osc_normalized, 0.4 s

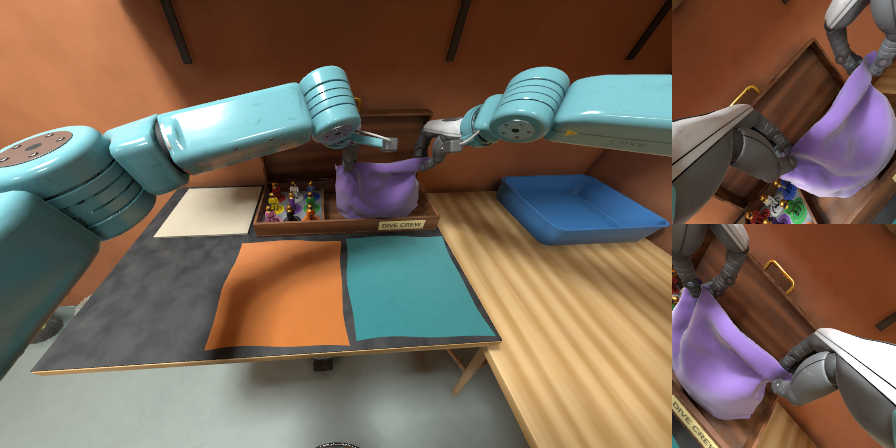R 640 -226 175, 26 5 -96, 94 21 26, 0, tips 15 41 122, 22 55 124, 4 56 123. L 642 -57 177, 25 -6 -97, -95 19 -26, 0, tips 15 -40 123, 21 -53 125, 5 -55 124. Base. Head -3 43. Camera 185 -4 425, 73 -4 -68, -5 -100 0

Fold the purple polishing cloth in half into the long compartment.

[0.067, 0.006, -0.134, 0.000, 0.000, 0.000, 1.00, 0.000, 0.000, 0.000, 0.000, 0.000, 0.000, 0.000, 0.000, 0.000, 0.078, 0.006, -0.117, 0.000, -0.015, 0.000, 1.00, 0.000, 0.000, 0.000, 0.000, 0.000, 0.000, 0.000, 0.000, 0.000, 0.000, 0.000, 0.000, 0.000, 0.000]
